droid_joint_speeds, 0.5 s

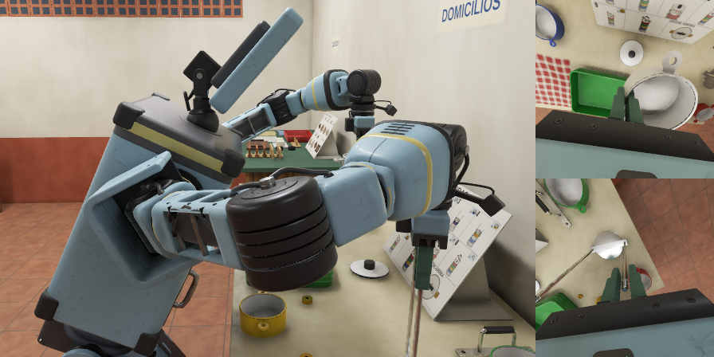R joints 143 61 -102 105 105 -98 63, 472 -343 262, 0 0 -100, -33 -94 0, 16. L joints 140 37 -90 87 108 -104 46, 529 216 334, 0 0 -100, -10 -99 0, 4. Torso joints 411. Base. Camera 189 -928 580, 7 97 -25, 100 -7 0

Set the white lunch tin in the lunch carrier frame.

[0.02, -0.01, 0.02, -0.01, 0.02, -0.03, 0.00, 1.00, 0.00, 0.00, 0.00, 0.01, 0.00, 0.00, 0.00, 1.00, 0.000, 0.000, 0.000, 0.000]
